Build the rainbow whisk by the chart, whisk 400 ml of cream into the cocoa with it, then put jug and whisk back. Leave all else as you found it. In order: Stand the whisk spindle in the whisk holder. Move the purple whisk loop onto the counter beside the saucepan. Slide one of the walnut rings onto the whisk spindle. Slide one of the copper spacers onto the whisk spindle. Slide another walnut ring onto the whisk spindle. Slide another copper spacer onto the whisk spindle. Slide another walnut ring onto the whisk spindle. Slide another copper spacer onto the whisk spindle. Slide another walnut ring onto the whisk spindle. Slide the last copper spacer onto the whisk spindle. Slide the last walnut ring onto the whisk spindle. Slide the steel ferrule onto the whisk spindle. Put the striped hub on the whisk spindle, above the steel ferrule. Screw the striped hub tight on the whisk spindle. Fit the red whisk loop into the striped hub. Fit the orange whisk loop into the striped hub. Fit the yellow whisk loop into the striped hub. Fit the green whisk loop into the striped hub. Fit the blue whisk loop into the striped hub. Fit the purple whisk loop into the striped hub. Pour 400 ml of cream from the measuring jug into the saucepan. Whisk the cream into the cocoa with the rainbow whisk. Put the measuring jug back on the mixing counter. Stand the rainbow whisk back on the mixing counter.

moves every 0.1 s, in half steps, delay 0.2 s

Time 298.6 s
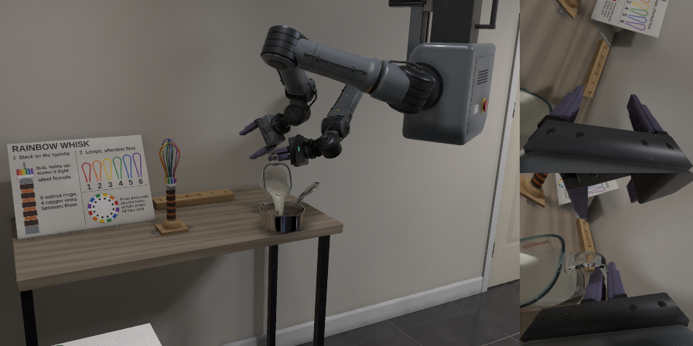C515 R510605690409526534492411545011e595540736 L490593674428557539461420545080e514510589

R503492489508500503500
R501492487508500503500
R501490487511500503500
R501488487511500503500
R501488487508500503500
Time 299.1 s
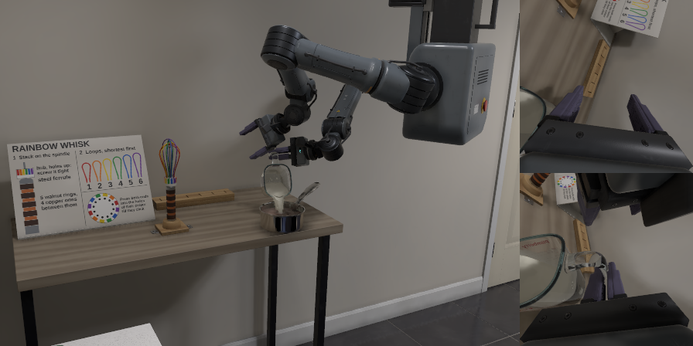C515 R510603686409520536493407535011e592539732 L490593674428557539461420545080e514510589

R503488489508500503500
R501492493
hold
hold
R500498500501500501500
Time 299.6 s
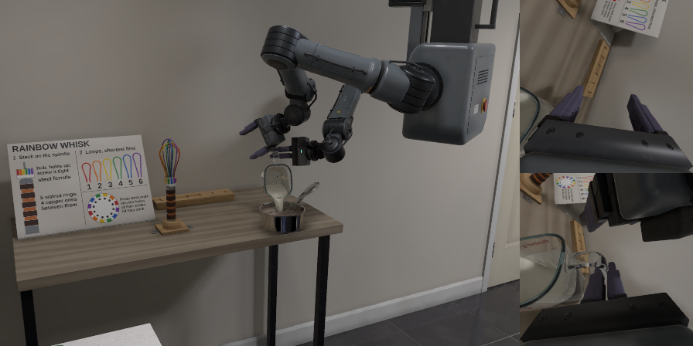C515 R511601684409516537495405529011e591539730 L490593674428557539461420545080e514510589

hold
hold
hold
hold
hold
